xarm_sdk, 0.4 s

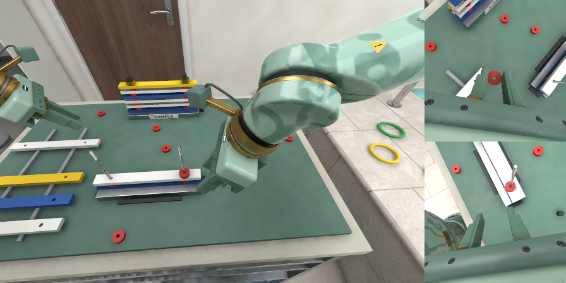R 360 -8 140, 13 45 -88, 97 -25 1, 41. L 543 311 134, 29 -45 -84, -86 -51 -3, 24. Base. Head -4 46. Camera 175 -5 425, 69 -5 -73, -7 -100 0
right.set_servo_cartesian([359.8, -7.6, 140.1, 179.3, -28.0, 75.6])
right.set_gripper_position(313)
left.set_servo_cartesian([543.1, 311.3, 133.9, -177.9, -32.4, -60.6])
left.set_gripper_position(183)
base.move(0.0, 0.0, 0.0)
head.move(-3.8, 46.5)

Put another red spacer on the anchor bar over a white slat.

right.set_servo_cartesian([359.9, -7.6, 140.0, 179.3, -27.9, 75.7])
left.set_servo_cartesian([467.7, 266.8, 167.1, -178.5, -30.8, -78.7])
left.set_gripper_position(140)
base.move(-0.1, 0.1, 0.0)
